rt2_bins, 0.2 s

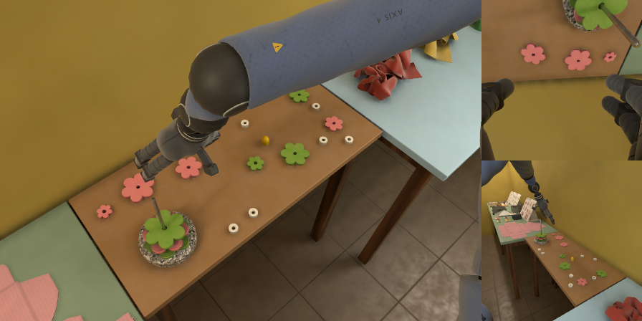R 580 -649 235, 37 -27 -89, 73 68 9, 113, tips 0 -72 177, 15 64 178, -15 64 178. Base. Camera 378 -192 893, 8 -57 -82, -99 -13 0

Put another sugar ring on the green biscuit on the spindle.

0 118 100 111 131 127 136 92 128 132 128 128 123 128 128 123 128 128 128 128
